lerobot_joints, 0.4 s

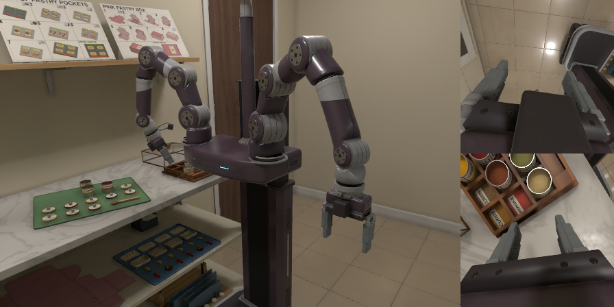R joints 71 16 31 122 -37 34 -16, 56 -411 104, -41 15 -90, 34 94 0, 58. L joints 72 20 32 100 0 27 -71, 173 528 97, 0 0 -100, 0 -100 0, 94. Torso joints 765. Base. Camera 885 858 542, -67 -69 -27, -71 71 -4
{"right_j1.pos": 71.2, "right_j2.pos": 16.1, "right_j3.pos": 31.0, "right_j4.pos": 121.7, "right_j5.pos": -37.4, "right_j6.pos": 34.0, "right_j7.pos": -15.8, "right_grip.pos": 62, "left_j1.pos": 71.5, "left_j2.pos": 20.2, "left_j3.pos": 32.5, "left_j4.pos": 100.0, "left_j5.pos": -0.1, "left_j6.pos": 27.3, "left_j7.pos": -71.5, "left_grip.pos": 100, "t1.pos": 764.7, "forward.pos": 0.0, "left.pos": 0.0, "turn_left.pos": 0.0}

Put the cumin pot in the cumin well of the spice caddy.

{"right_j1.pos": 55.2, "right_j2.pos": 22.9, "right_j3.pos": 26.5, "right_j4.pos": 112.8, "right_j5.pos": -38.1, "right_j6.pos": 37.4, "right_j7.pos": -27.1, "right_grip.pos": 65, "left_j1.pos": 71.5, "left_j2.pos": 20.2, "left_j3.pos": 32.5, "left_j4.pos": 100.0, "left_j5.pos": 0.0, "left_j6.pos": 27.3, "left_j7.pos": -71.5, "left_grip.pos": 100, "t1.pos": 764.8, "forward.pos": 0.0, "left.pos": -0.1, "turn_left.pos": 0.0}
